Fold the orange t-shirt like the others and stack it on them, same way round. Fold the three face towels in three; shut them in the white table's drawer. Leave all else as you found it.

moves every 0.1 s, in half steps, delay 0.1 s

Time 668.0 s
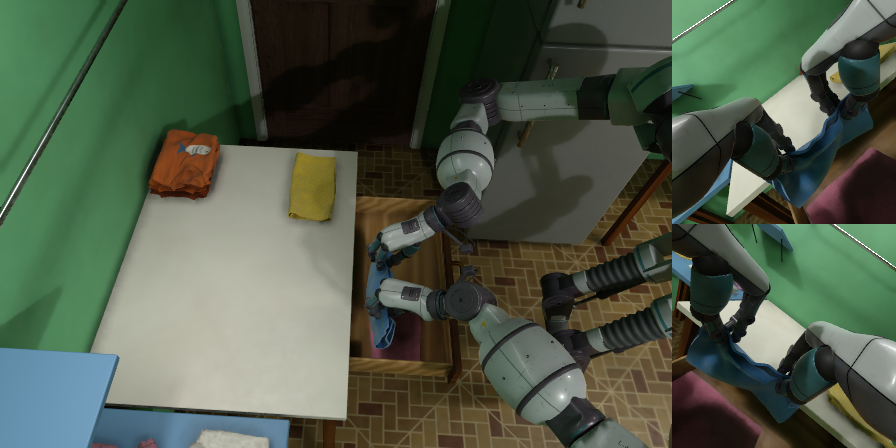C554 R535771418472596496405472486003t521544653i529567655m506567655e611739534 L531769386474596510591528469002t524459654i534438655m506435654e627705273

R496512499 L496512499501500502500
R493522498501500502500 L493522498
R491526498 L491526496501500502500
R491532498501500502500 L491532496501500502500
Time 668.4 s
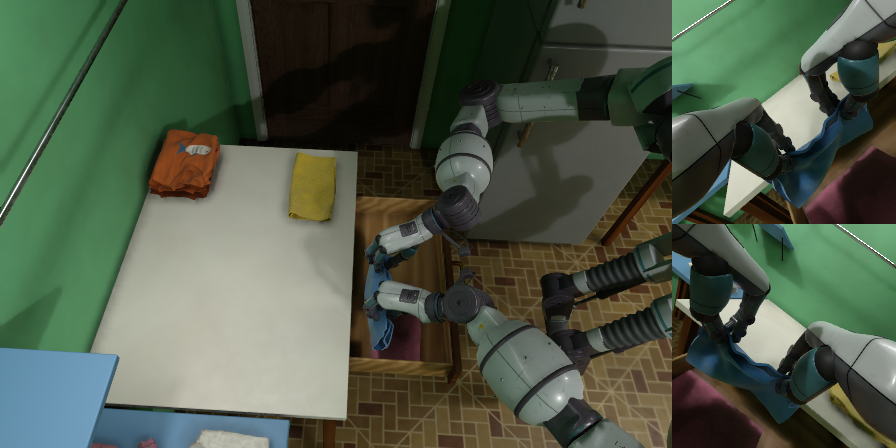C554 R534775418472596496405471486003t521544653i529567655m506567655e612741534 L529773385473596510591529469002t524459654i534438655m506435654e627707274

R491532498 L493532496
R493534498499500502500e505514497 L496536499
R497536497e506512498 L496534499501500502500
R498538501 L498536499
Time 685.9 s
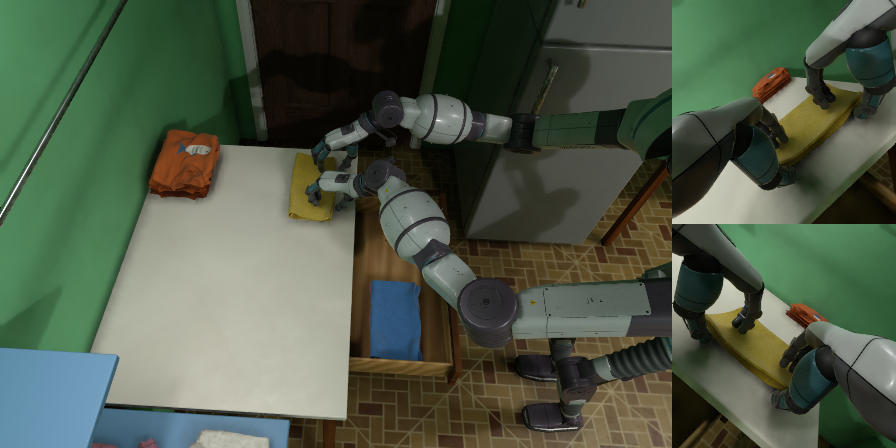C554 R504788518478597495404477486045t521525653i530590655m506591655e651765530 L499786482479597509592523468045t521475654i529409654m506409655e579727362

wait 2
R498502501 L500502500
hold
R499504498 L498504501
R499504498 L498504501
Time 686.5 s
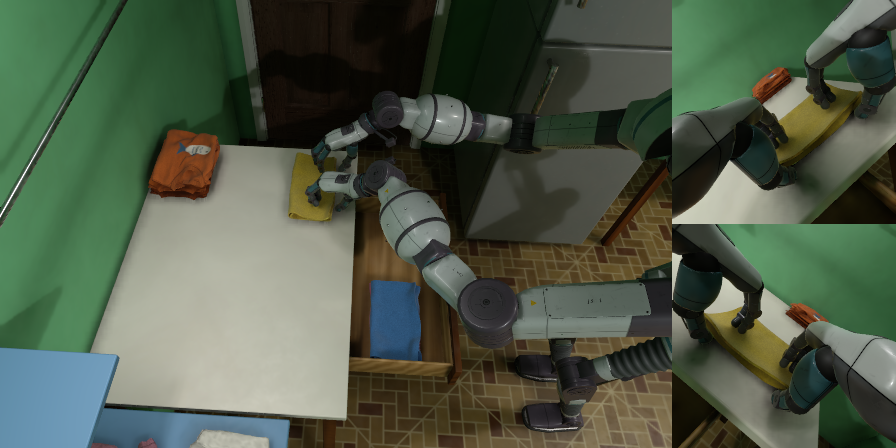C554 R504789518477597495404477486045t521525653i530590655m506591655e651765530 L499786482478597509592523468045t521475654i529409654m506409655e579727362

R500504500 L501504502
R498504501 L500504500
hold
L498504501
R500506500
Lt500500499
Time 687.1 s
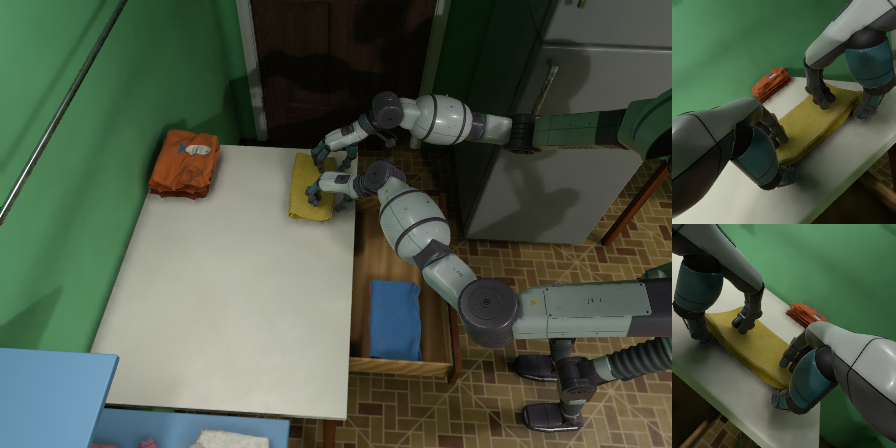C554 R504789517477597495404477486044t521526653i530590655m506591655e650765530 L499786482479597509592523468045t521474653i529409654m506409655e579727362

hold
Rt500499500
R498504501t501500500i500499500m500499500 Lm500501500
R496504501t500504500i500495500m500495500 L498504501t500497501i500504500m500505500
R494506500i500494500m500495500 L496504501i500505500m500506500
R494506500t500504500i500494500m500495500 L492504502t500496501m500506500
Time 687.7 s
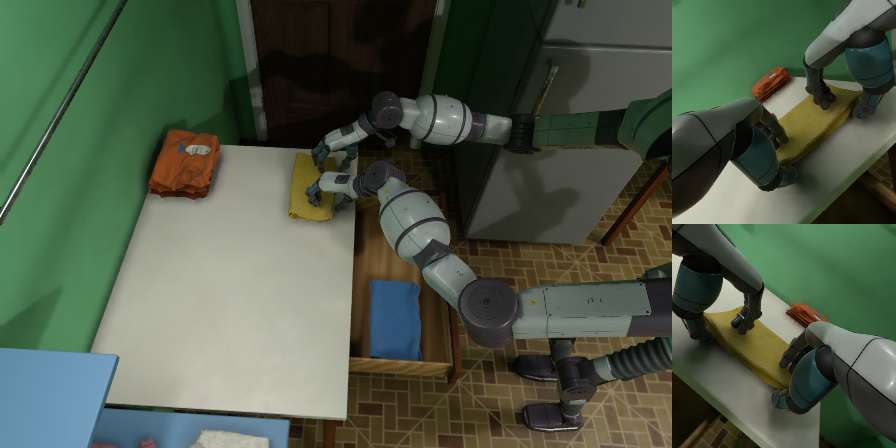C554 R503789517478597495404477486037t522529653i530586655m506587655e650765530 L499786482479597509592523468040t521473653i529412654m506413655e579727362

R494504500t500504500i500494500m500495500 L492506502t500495500i500505500m500506500
R494504500t500504500i500494500m500495500 L492506502t500495500i500505500m500506500
R494506500t500504500i500494500m500494500 L492506500501498502500t500495500i500505500m500506500
R494506500501502502500t500504500i500494500m500494500 L492506500t500495500i500505500m500506499
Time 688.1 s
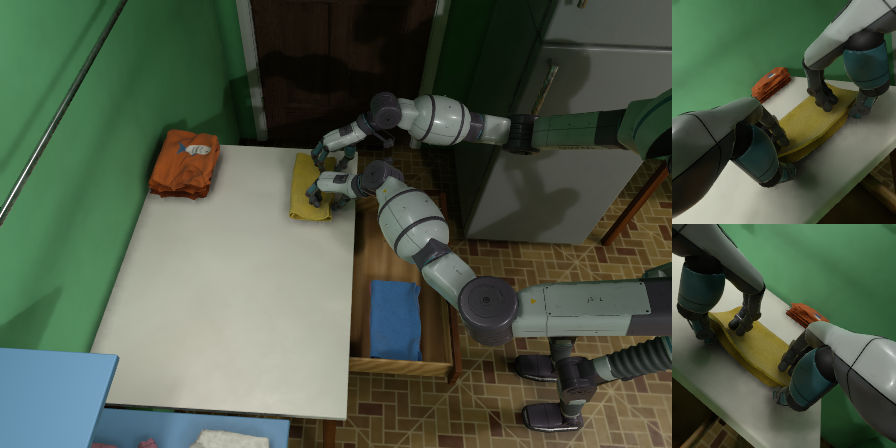C554 R502789517477597495404477486028t522532653i530580655m506582655e649765529 L498787483479597509592523468030t521468653i529417655m506419655e579727363

R494506500t500504500i500494500m500494500 L494508502t500495500i500505500m500506499
R494506500t499504500i500493500m500494500 L494508502t500495500i500505500m500506500
R492506502t499504500i500493499m500494499 L492508502t500495500i500505500m500505500
R492506502t499505500i500492499m500493499 L492508502501500502500t500495500i500505500m500505500
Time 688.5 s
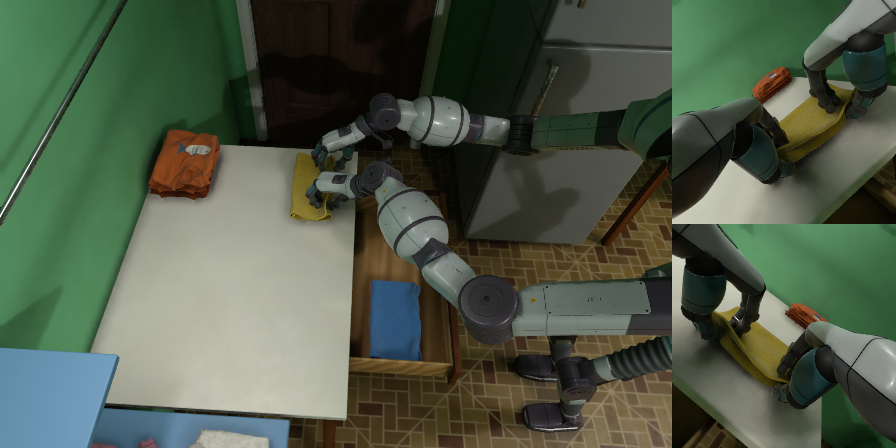C554 R501789517477597495404476487016t522537653i530572655m506575655e648765528 L496787483478597509592524469016t522461653i529424655m506426655e579727364

R494508502501500502500t500505500i500493499m500494499 L492508502t500495500i500505500m500506500
R494508502t500506500i500494500m500494500 L494508500t500495500i500505500m500506500
R492508502t500502500i500494500m500494500 L492508502499500502500t500494500i500506500m500506500
R492510500i500493499m500493499 L492510502t499493499i500506499m500501499
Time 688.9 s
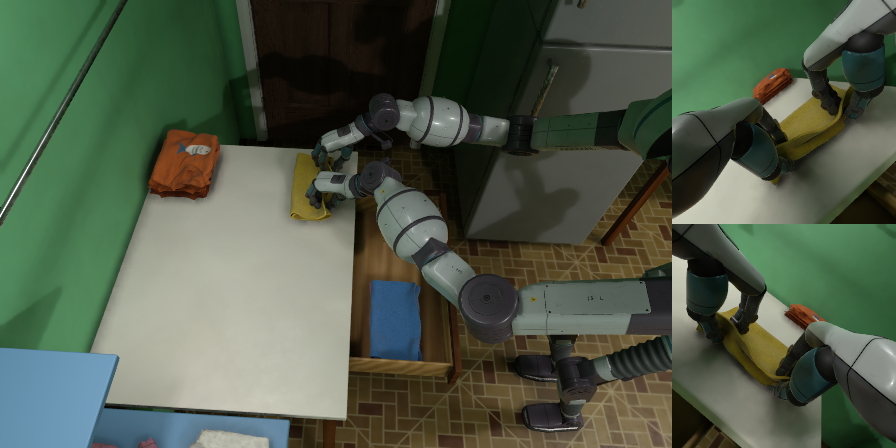C554 R500789517476597495404475487010t522538654i530568656m506570656e648765528 L495787483477597510592525469009t522459654i529428655m506430656e580728365

R492510500i500493499m500492499 L492510500t499497499i500507499
Rt500507498m500497498 L494512500t500494498i500505499m500503499
R494512502t501519495i499490496m501494497 Lt501484496i500509497m500507498
Rt502529491i499484493m501491495 Lt502474491i500515493m500510496
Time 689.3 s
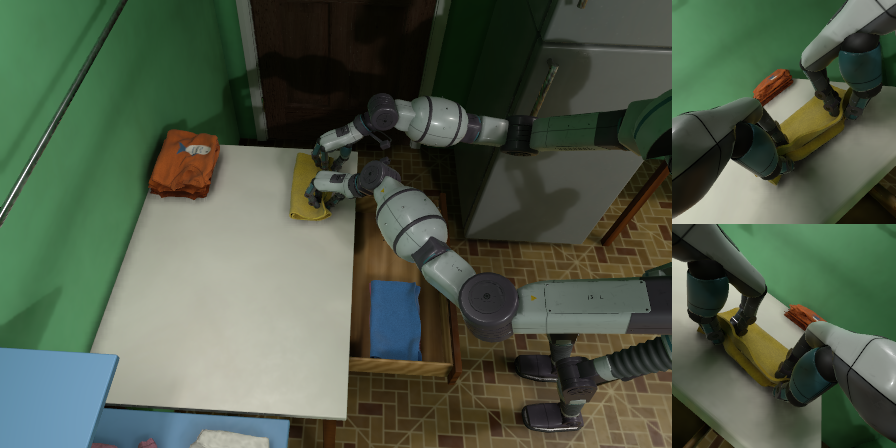C554 R499789517476597496404475487007t522537654i530562655m505567655e647765528 L495787484476597509592526469008t522459654i530431655m506431655e580727365

Rt503533488i499483492m501489494 Lt503468488i499519492m501511495
Rt502532489m501490495 Lm501511495
hold
hold
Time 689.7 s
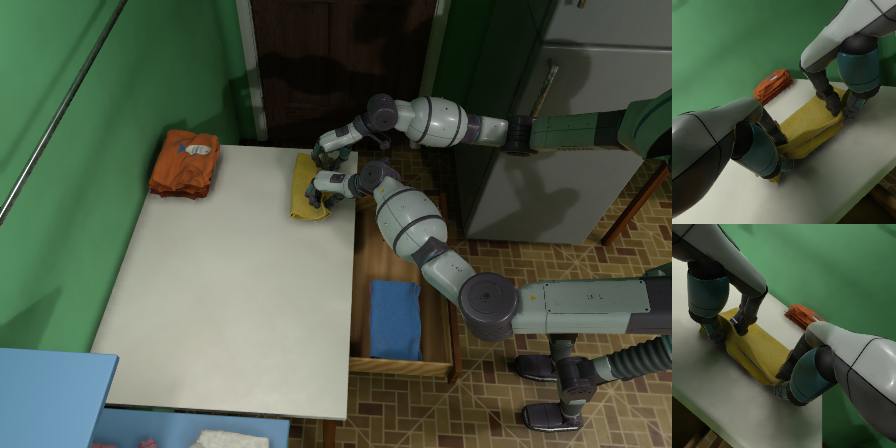C554 R499790517476597495404475487000t521540654i528558653m506563653e647765527 L495787484476597509591526469004t522456654i529432655m506432655e580728365

Rt504532489m500493497
hold
R499510502500500500500
Ri501484493m500493496
hold
R497510503500500500500
Rm501493497
L495510497
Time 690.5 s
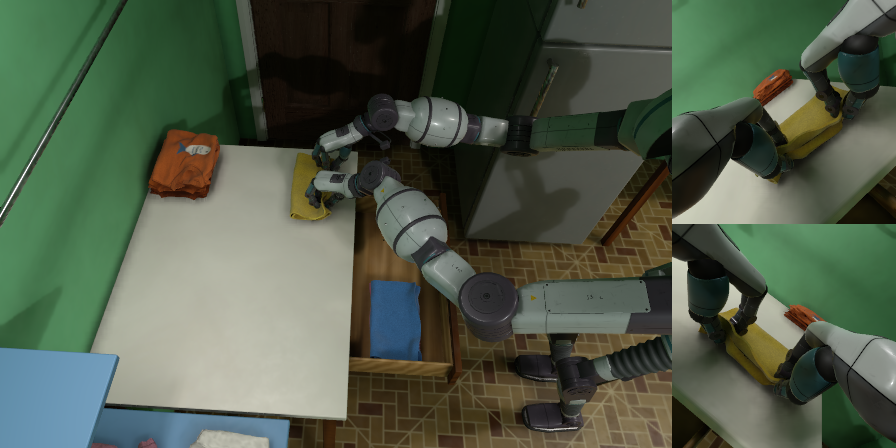C554 R499790517475597495404475487000t522541654i531558653m506562653e647765527 L495787484476597509591526469004t522457654i528432655m506432655e580728365

R498506501i497485493 L495508497
R498504501 L495504497
R498498501 L495498497499500498500
R498490501499500498500t502532488 L496492499
R498484499 L498486499499498498500
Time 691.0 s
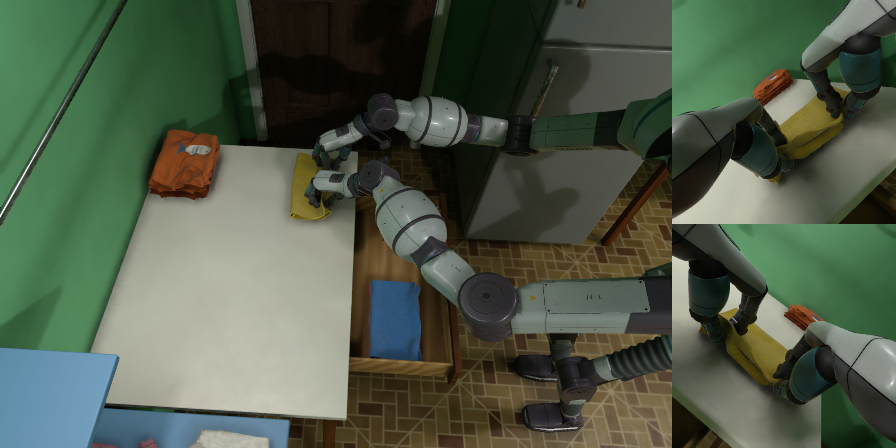C554 R499788517476597495404475487000t523541654i533557653m506561653e647765528 L494786484477597509592525469004t521457654i528432655m506432655e579727365

R498480499 L498480501499498498500
R500480500499500498500m500494497 L498478501499500498500e494480500
R500478500 L500478500499500498500
R498478501499498498500 L500478500499500496500
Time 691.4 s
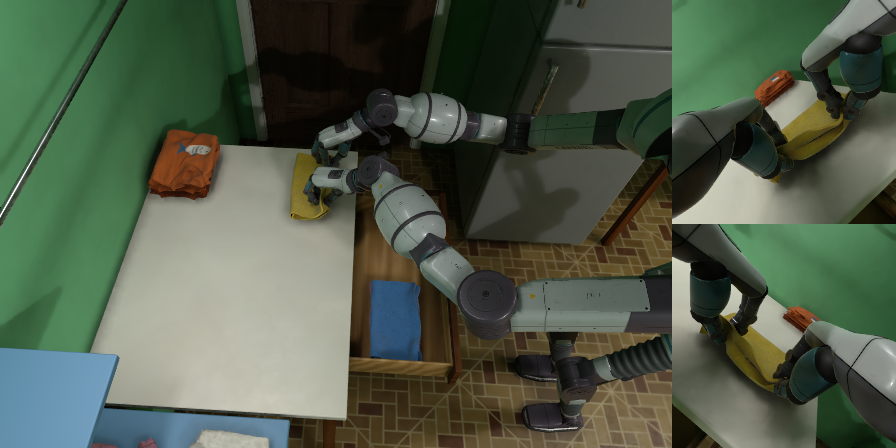C554 R499785517477597495404476487000t523541654i533557653m506560653e646763528 L494782484478597509592524469004t521457654i528432655m506432655e579725365

R498480501 L500480500
R500480500499500498500 L498478501499500498500
R500482500 L500482500499500498500
R500482500501500498500 L501484502
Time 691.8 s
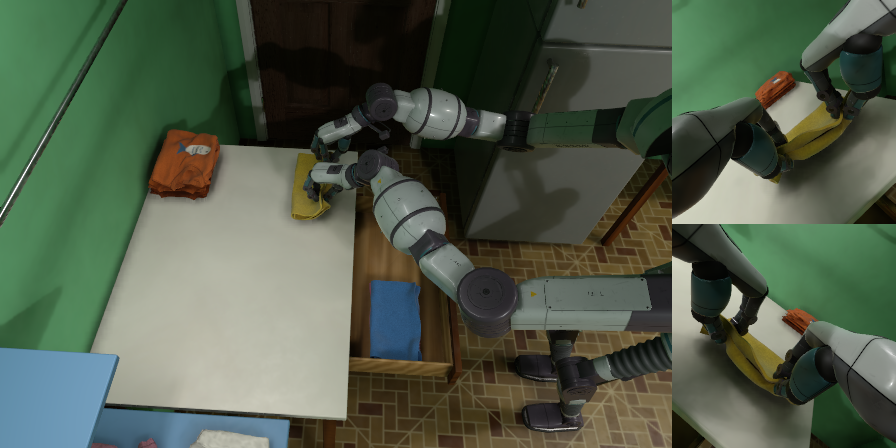C554 R498780517478597494404477487000t523541654i533557653m506560653e644761529 L494777484480598509593522469004t521457654i528432655m506432655e578722365

R500488500 L501488502
R500494500
hold
R500498500
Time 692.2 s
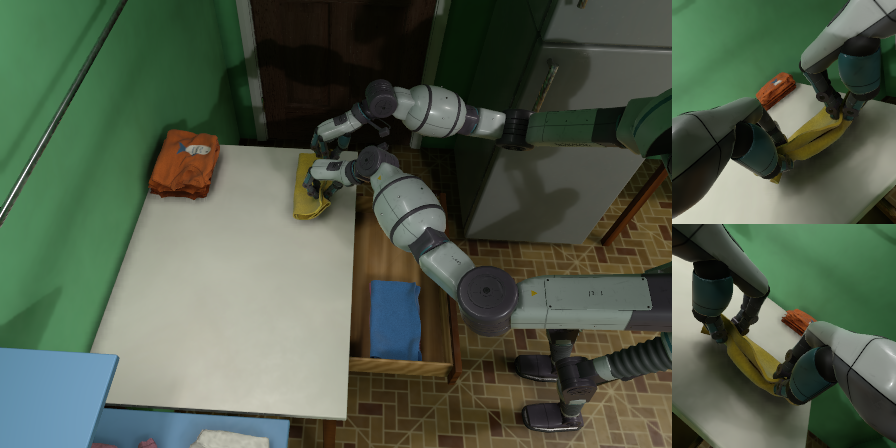C554 R499778517479598495403478486000t523541654i533557653m506560653e643760529 L494776484480598509593522469004t521457654i528432655m506432655e577721365

hold
hold
R500496500 L499494498
R500488500 L499488498
R503476497 L501476498
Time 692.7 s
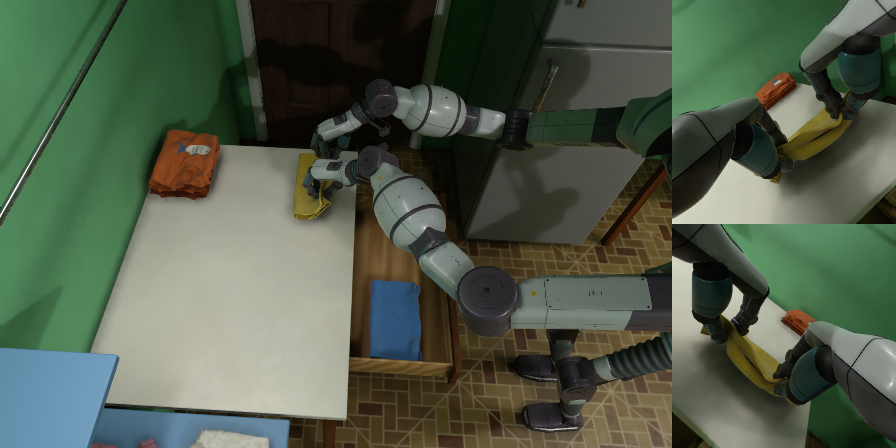C554 R498777517479598495403478486000t523541654i533557653m506560653e643760530 L494775484480598508593522469004t521457654i528432655m506432655e577720365

R507468496 L505468497
R511464495 L511462495e492480486
R513464494 L515462494e493480481
R518468491498500501500 L518466491500500500500e494484479
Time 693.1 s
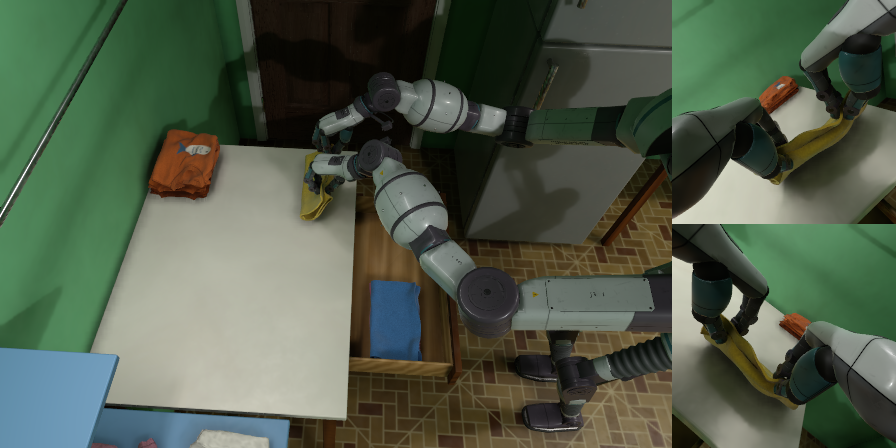C554 R500771516478598495403478486000t523541654i533557653m506560653e643759531 L495768483480598509593522469004t521457654i528432655m506432655e576718363

R522472488499500502500 L522472490501500502500e496490476
R522480488 L522478490
R518486491 L519486493
R512492497500500500500 L509492495500500500500
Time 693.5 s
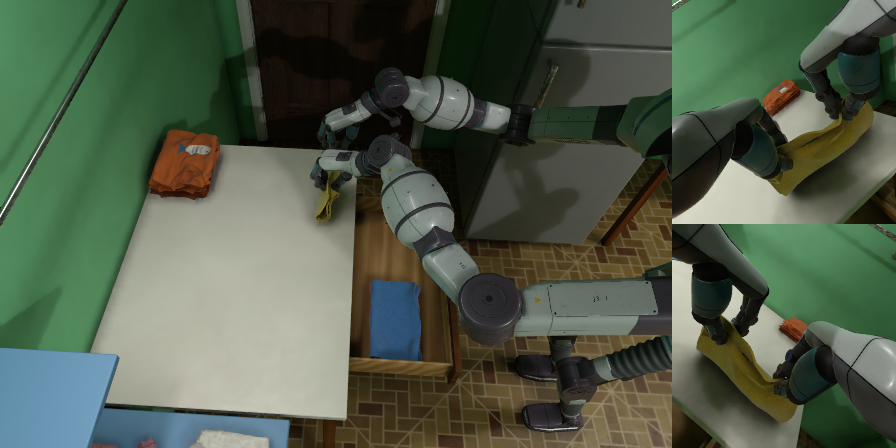C554 R505765513477597495404476487000t523541654i533557653m506560653e646759533 L500762481479597509592523469004t521457654i528432655m506432655e575716358

R504498499
hold
hold
hold
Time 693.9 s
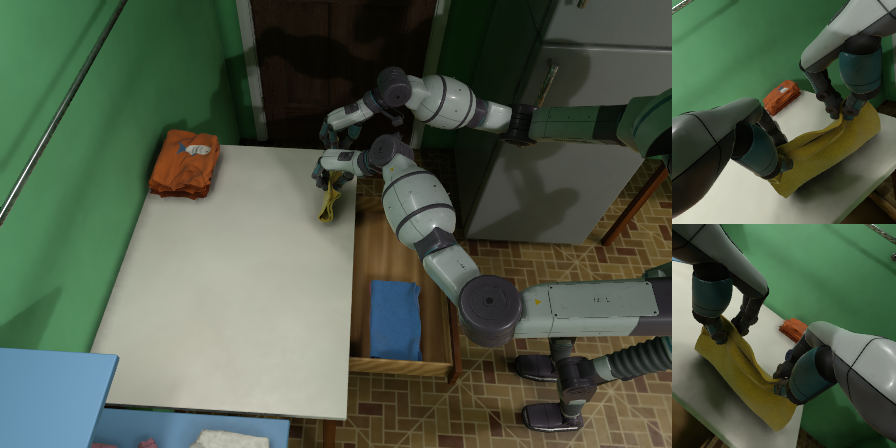C554 R505765513477597495404476486000t523541654i533557653m506560653e647759533 L500762481479597509592523469004t521457654i528432655m506432655e575716357

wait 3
R507498496 L507498494
R516496490 L515494488
R524492481 L526492481501500502500
R531490475501500502500 L531492477
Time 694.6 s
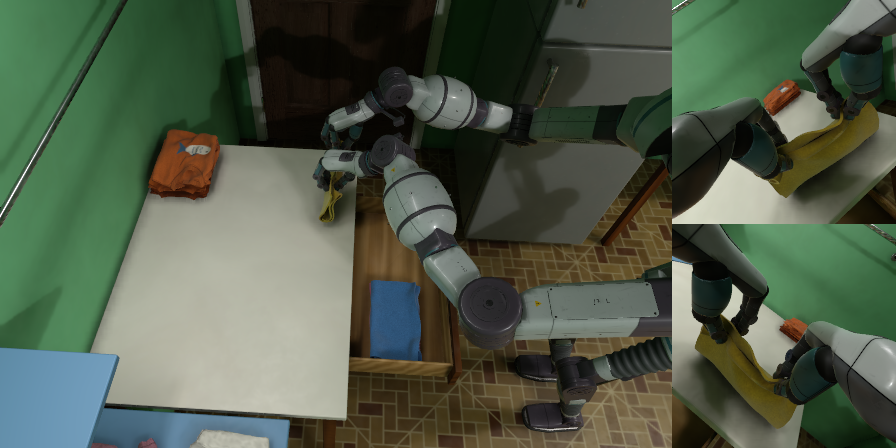C554 R507764512477597495404476486000t523541654i533557653m506560653e649759534 L503762479478597509592523469004t521457654i528432655m506432655e575716354

R536492472 L534492472e498498461
R537494469 L537492469498500501500e499498459
R537496467500500500500 L537496467498500501500e501500458
R537498467 L537498467e502502460
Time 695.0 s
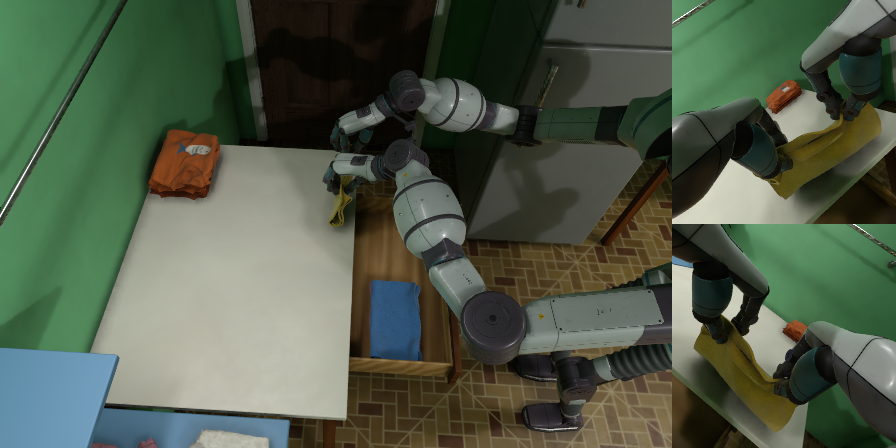C554 R515762506476597495404475487000t523541654i533557653m506560653e654762535 L510760473477597509592525469004t521457654i528432655m506432655e575717346

R537500467501500502500 L536500465500500500500e503504458
R536502465 L536502465e504506460
R536504464 L536504465500500500500e506506459
R534506464 L534506464
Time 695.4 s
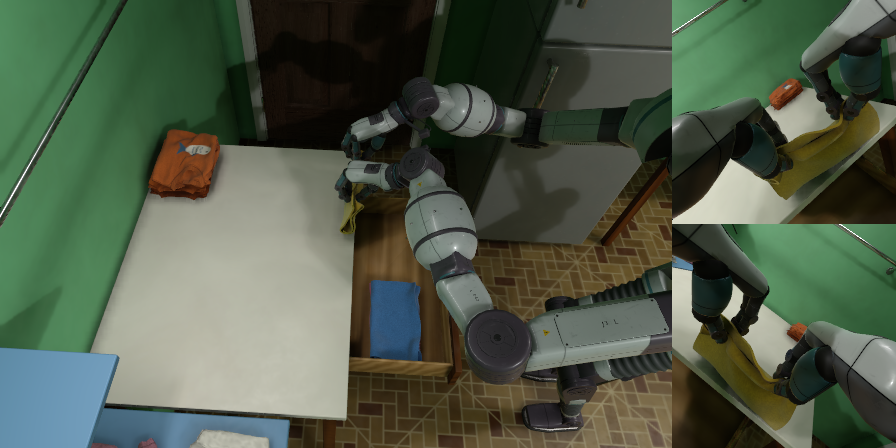C554 R522763499474597495404474487000t523541654i533557653m506560653e660765535 L518760466476597509592526469004t521456654i528432655m506432655e576718337

R532506465 L534506464498500501500
R534508464 L533508462
R533510462500500500500 L534508464500500500500
R534512464 L532510465500500500500e509506463
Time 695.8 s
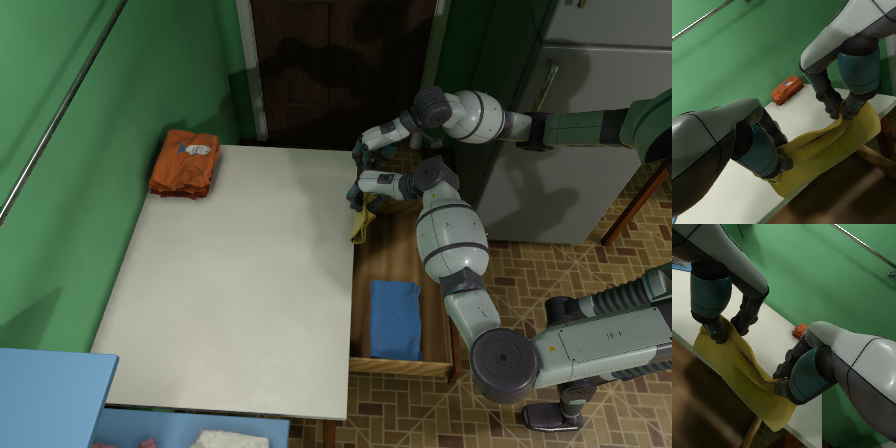C554 R529764491474597495404474487000t523541654i533557653m506560653e664768534 L525761458475596509591526469004t521456654i528432655m506432655e578720328

R532514466501500502500 L532516466e509506464
R533520470 L533520470499500502500e510510468
R529526476501498502500 L531526475e512516474
R523530479 L524528481e509514481
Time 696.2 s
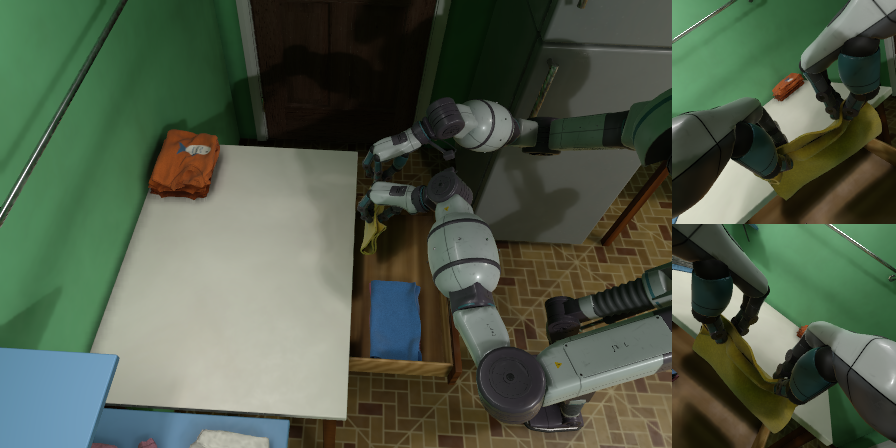C554 R536767485473596496405473487000t523541654i533557653m506560653e668771533 L531764452474596509591527469004t521456654i528432655m506432655e580721323

R517528485 L517526487500500500500
R512522491500500500500 L512522491
R507510496 L507512494
hold
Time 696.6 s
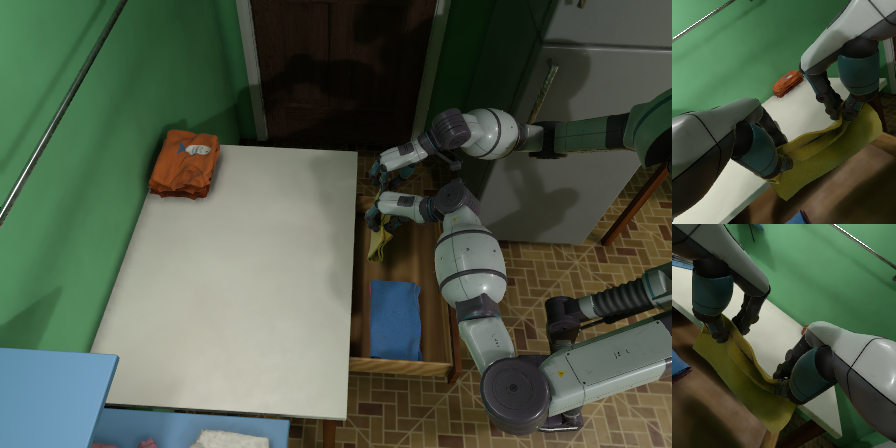C554 R540772482472596496405472486000t523541654i533557653m506560653e673774532 L535769449474596509591528469004t521456654i528432655m506432655e582725319

hold
hold
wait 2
R497504497501500502500 L497504497501500502500
R494510493 L494508493
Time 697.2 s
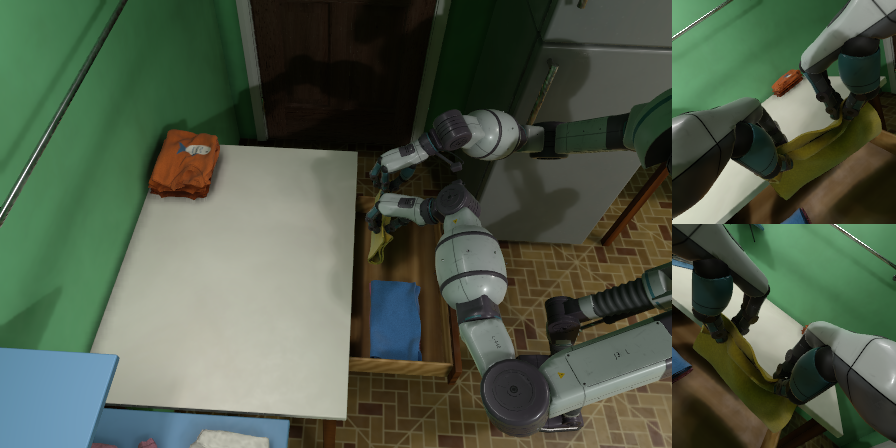C554 R540772482472596496405472486000t523541654i533557653m506560653e674774531 L535770449474596509591528469004t521456654i528432655m506432655e582725319

R491518490 L492516492501500502500
R492522492501502502500 L490520492501500504500
R491526496 L490528494
R491530498501500502500 L491530498
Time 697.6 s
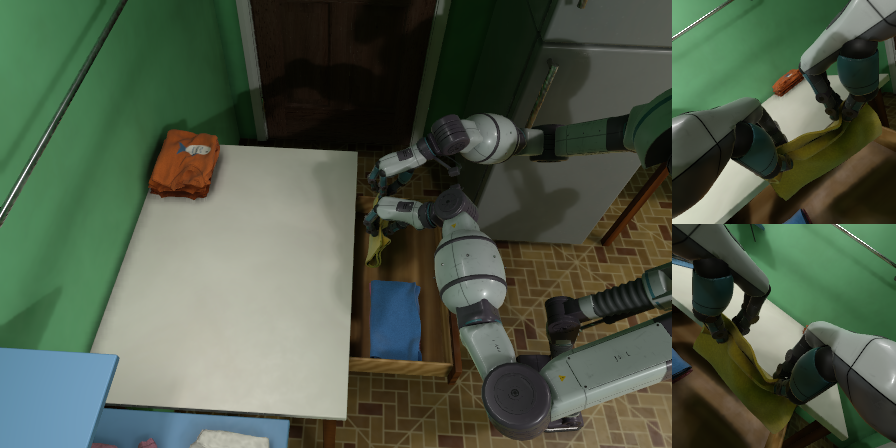C554 R538776480471596496405471487000t523541654i533557653m506560653e674776529 L533773447472595510590530469004t521456654i528432655m506432655e583728317

R492532500 L494532500e503510503
R494532502 L496532501e503510503
R494530502 L496532501e505512503
R497530503 L497530503e505516505
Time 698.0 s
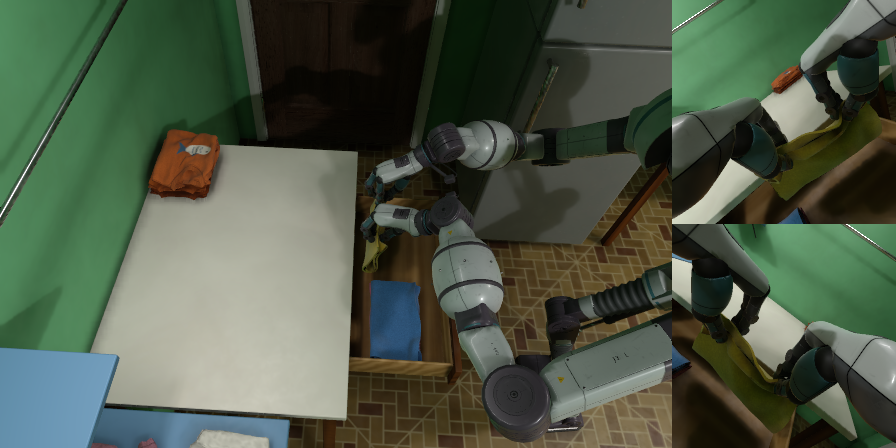C554 R537782480471595496405470486000t523541654i533557653m506560653e675778528 L532779447472595510590530469004t521456654i528432655m506432655e584729318

R499532504 L499532502e505516505
R499532504 L499532504e506518507
R499532504 L499530504501500502500e504514507
R501532504 L502530506
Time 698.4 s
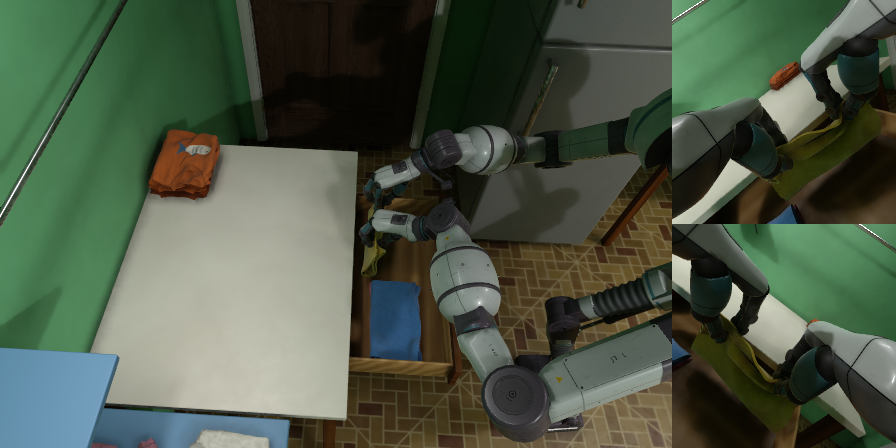C554 R536788481471595496405470486000t523541654i533557653m506560653e677779527 L531786448472595510590530469004t521456654i528431655m506432655e585733319

R507530502 L509530502
R513526501501500502500 L513528501
R519526501 L518526499
R523522500 L522522498
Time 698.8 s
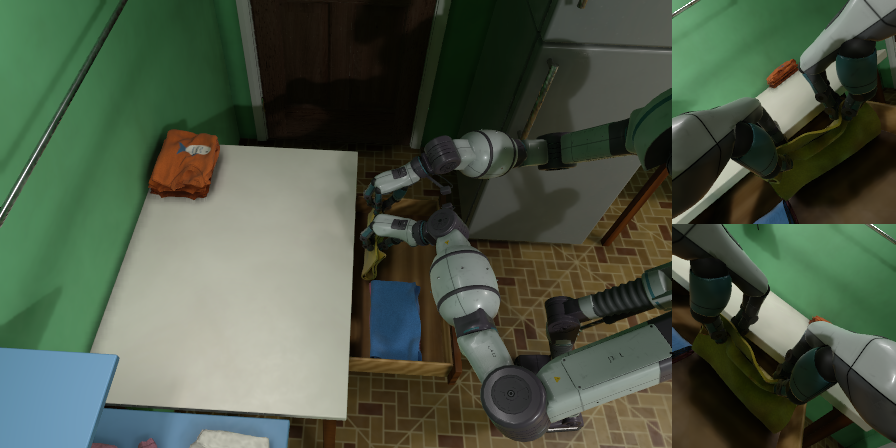C554 R538795481470595496406470486000t523541654i533557653m506560653e682781526 L533793449471595510590530469004t521456654i528431655m506432655e587737320

R527518499499500498500 L526518497
R527518499 L529516499499500498500e504508499
R527518499499500498500 L527516499e502504501
R526518497499500496500 L527518499499500496500
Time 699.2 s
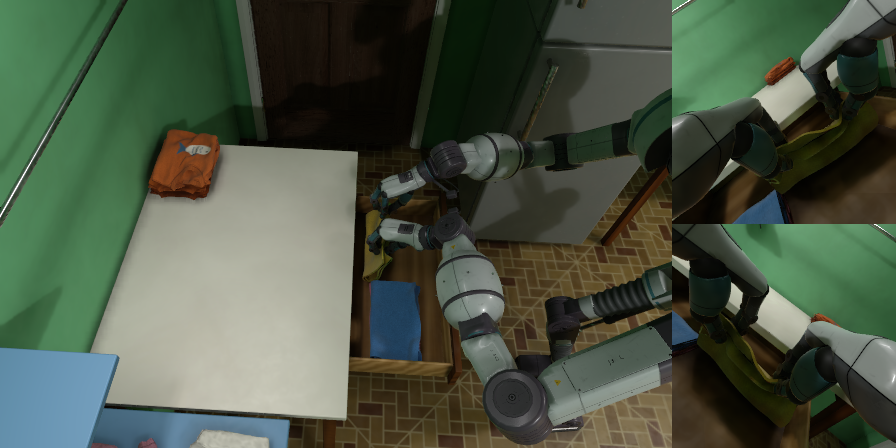C554 R543799481471596496405470486000t523541654i533557653m506560653e688781526 L539797448472595510590530469004t521456654i528431655m506432655e588739319

R526518497 L526518497
R526520497501500496500 L526518497499500496500
R524520498 L524520498499500496500
R522520498499500496500 L524520498499500496500
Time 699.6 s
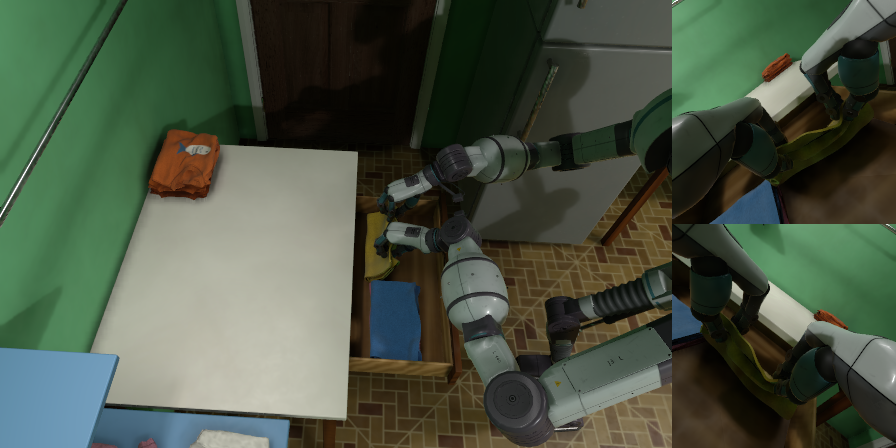C554 R549803481473596496405473486000t523541654i533557653m506560653e693781527 L544801448474596510591528469004t521456654i528432655m506432655e590742319

R522522498499500496500 L524520498499500496500
R522520498499500496500 L524520498499500496500e504508499
R524522498500500494500 L522522498500500494500e504508501
R522520498500500494500 L522522498500500494500e506508500
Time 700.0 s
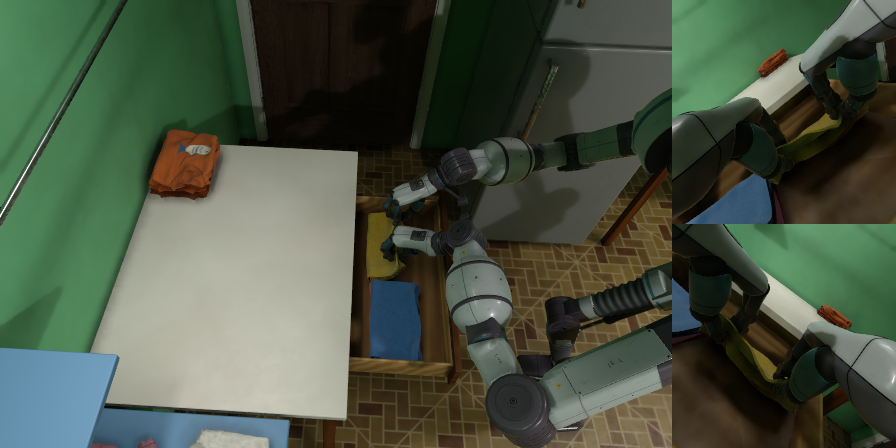C554 R554808480476597495404475487000t523541654i533557653m506560653e697782527 L549805447477597509592525469004t521456654i528432655m506432655e591744318

R522522498500500494500 L522522498498500494500
R522524498498500492500 L522522498498500494500
R520522497498500492500 L520522499500500494500
R516520498500500494500 L516520498500500494500
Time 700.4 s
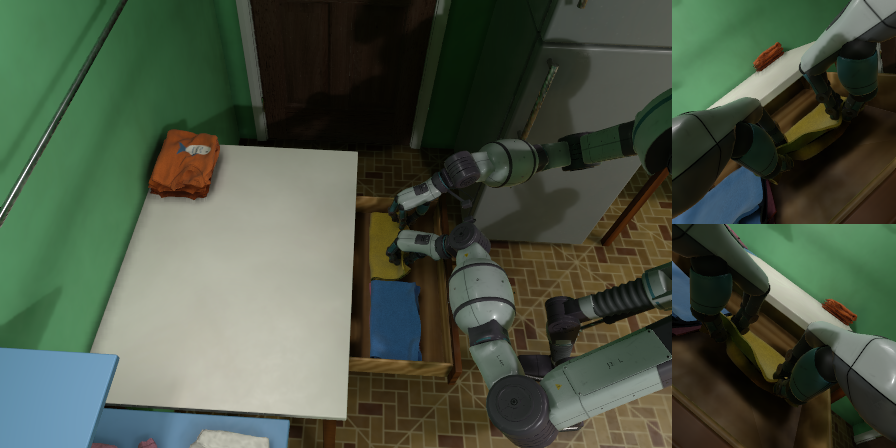C554 R559812480480598495403480487000t522541654i533557653m506560653e700781527 L554810447481598509593521469004t521457654i528432655m506433655e593747318

R514516498501500496500 L512516499498500494500t503469488
R510512499499500496500 L510512499499500496500
hold
R502504499
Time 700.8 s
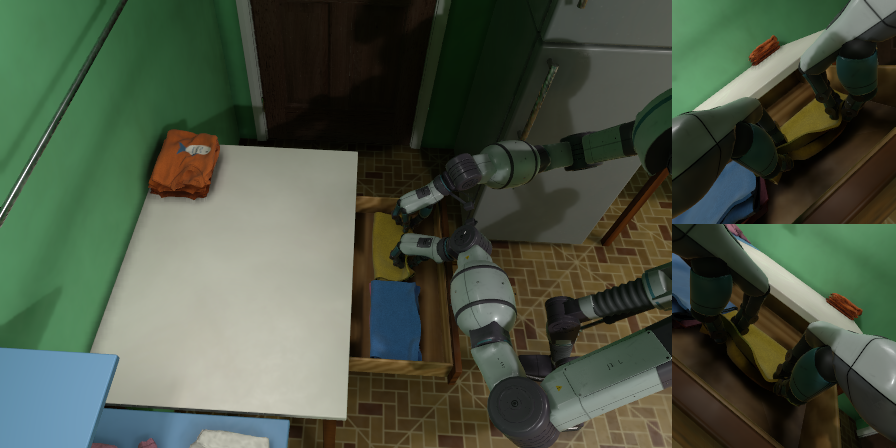C554 R561815479483598494402483487000t522541654i533557653m506560653e701781527 L557813447484598508593518468004t521457654i528432655m506433655e593748318

hold
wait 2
Ri496486494 Lt503470488
Rt501521493i497495498m500503500 L500500500499498498500t502481493i501509496m500502497
R500498500502500499500t500500498i499515501m500512500 L500498500t501502498i502491499m500488499
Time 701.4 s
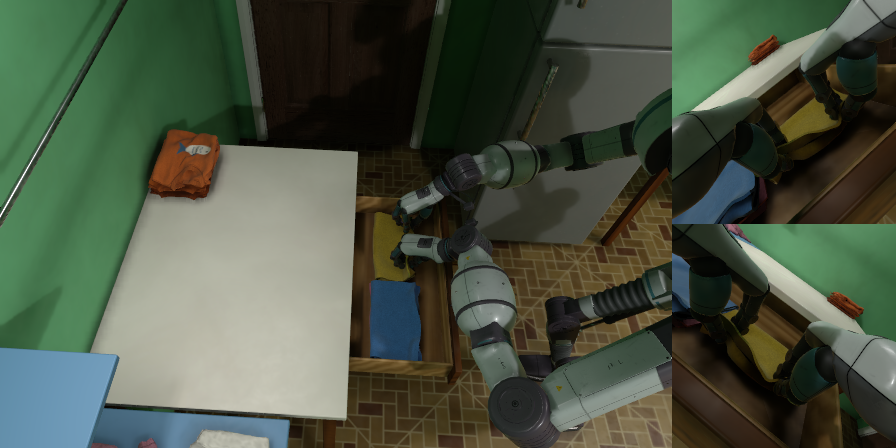C554 R561816479484598494402483487000t521542654i529559654m506560653e701781527 L557813447484598508593517469004t521457654i528432655m506433655e593748318

R500496500t501485499i501524501m500526502 L500496500500500500500t500517500i501479500m500481500
R500494500501500502500t501481500i500529500m501522501 L502494499t500520500i501479500m500484500
R502494499m501517501 L502494499501500502500i500484500m500486500
R502494499501500502500t500494500m500508500 L502494499501500504500t500506500i500495500m500493500e496494499
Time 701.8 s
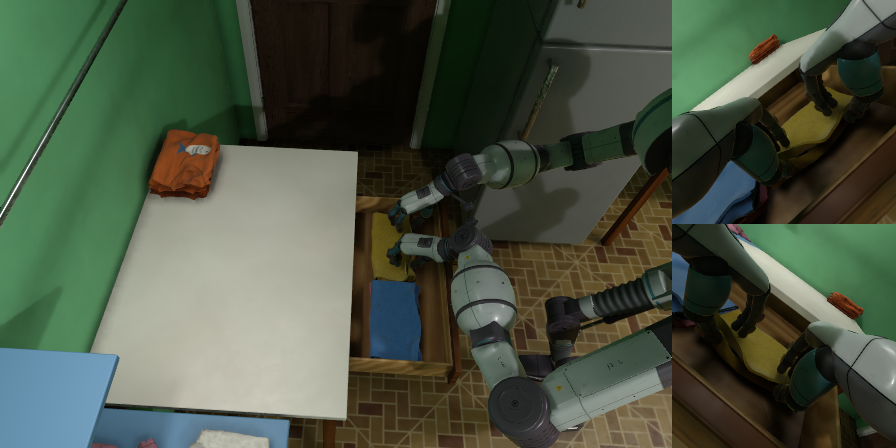C554 R561815479483598495402483487031t522531653i530581655m506583654e701781527 L557812447485598508594517469034t522469653i530414655m506416654e593748318

R502492501501500502500t500499500i500502500 L502492499m500497500
R502492501501500502500 L502492499t500499500i500501500
R502492499501500502500 L502492499
R500492500 L502492499501500502500
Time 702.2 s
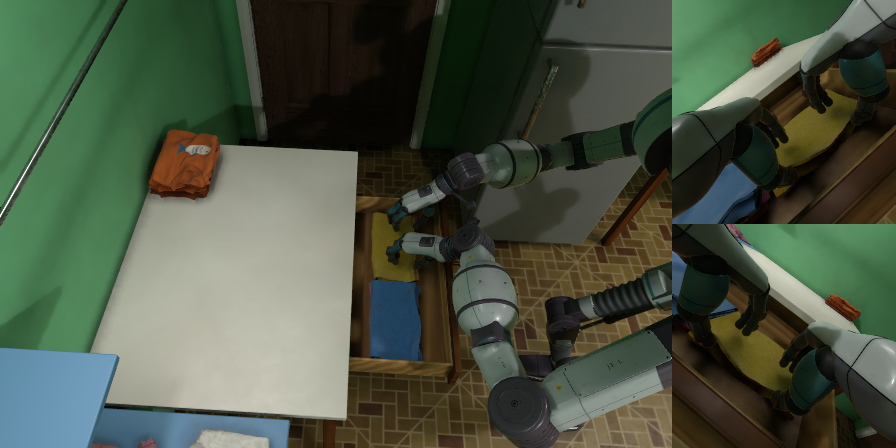C554 R562813479482598495403481487045t522525653i530591655m506591654e702781527 L557811447483598509593519469045t522475653i530409655m506409654e593747318

R500490500501500502500 L500492500
R500490500 L500492500
R502492499 L500492500
R500494500 L502494499
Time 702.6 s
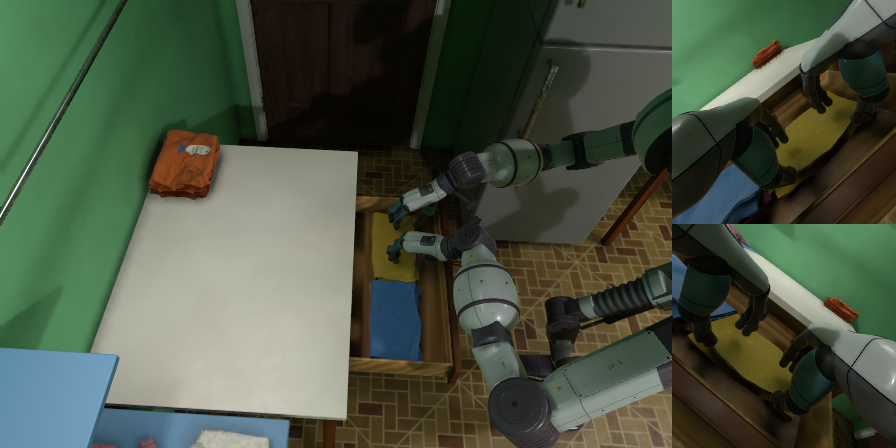C554 R562811479481598496403480487045t522525653i530591655m506591654e702781528 L557809447482598509593520469045t522475653i530409654m506409654e593747318

R500496500 L502496499
hold
hold
hold
